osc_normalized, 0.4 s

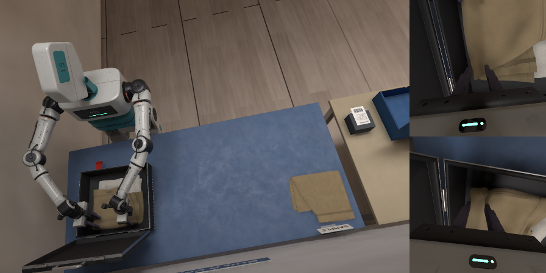R 661 -146 77, 22 14 -97, -97 -1 -23, 42. L 671 44 77, 23 -14 -96, -97 -1 -23, 42. Base. Camera 841 631 1556, -38 -6 -92, 12 99 -12

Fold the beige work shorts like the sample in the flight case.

[-0.110, 0.000, 0.344, 0.000, 0.000, 0.000, 0.34, -0.108, -0.002, 0.339, 0.000, 0.000, 0.000, 0.35, 0.000, 0.000, 0.000]
